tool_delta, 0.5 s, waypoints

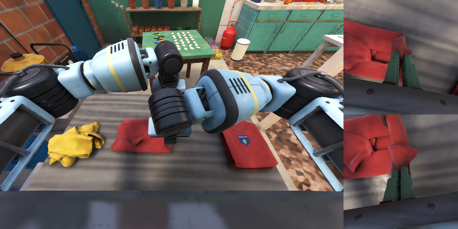R -7 365 196, -1 95 30, 100 1 2, 3. L -11 363 333, -1 100 8, 100 1 1, 8. Base. Head 0 52. Camera 507, 0 79 61, 100 0 0

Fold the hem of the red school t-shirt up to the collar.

R500497500499500501498 L500498500500500500499 B500566500
